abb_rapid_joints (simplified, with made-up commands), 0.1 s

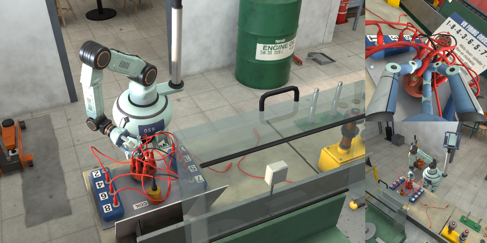R joints 58 42 135 87 81 -91, 336 -145 150, 79 55 -26, 57 -82 0, 9, tips 0 -19 146, 5 7 143, -7 7 141. Torso joints 282. Base. Camera 1617 -423 1280, -74 29 -60, 38 92 -3
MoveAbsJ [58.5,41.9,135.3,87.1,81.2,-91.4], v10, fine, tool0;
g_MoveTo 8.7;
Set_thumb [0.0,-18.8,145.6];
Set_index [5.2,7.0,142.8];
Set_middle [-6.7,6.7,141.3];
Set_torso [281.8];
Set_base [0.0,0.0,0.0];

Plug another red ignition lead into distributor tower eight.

MoveAbsJ [58.1,43.4,134.5,87.7,81.0,-92.3], v60, fine, tool0;
g_MoveTo 0.0;
Set_thumb [0.0,-4.8,139.4];
Set_index [-3.8,-2.0,135.7];
Set_middle [-0.7,0.7,137.3];
